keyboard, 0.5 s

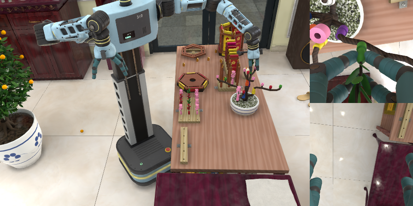R -247 627 970, 0 100 0, 100 0 4, 112, tips 19 -66 131, 19 66 131, -19 66 131, -19 -66 131. L 501 953 1392, 16 98 -7, 28 2 96, 4, tips 19 10 130, 19 -11 131, -19 -7 130, -19 3 130. Base. Camera 1197, -6 64 77, 100 9 0

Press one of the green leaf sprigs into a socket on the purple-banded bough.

R> a1 L> a1 f2 x4
